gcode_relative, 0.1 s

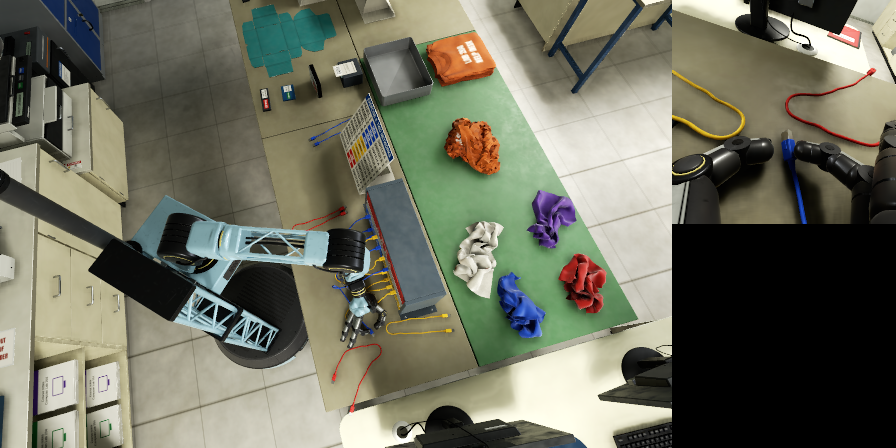R 153 -623 18, -52 -62 -59, -83 54 15, 21, tips 0 -23 158, 30 119 162, 0 21 160, -30 125 157. Camera -26 -639 1659, 30 22 -93, 48 -88 -5

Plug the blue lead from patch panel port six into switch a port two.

G91 G1 X-1.0 Y0.4 Z-0.7 A0.0 B0.0 C0.0 S20.4
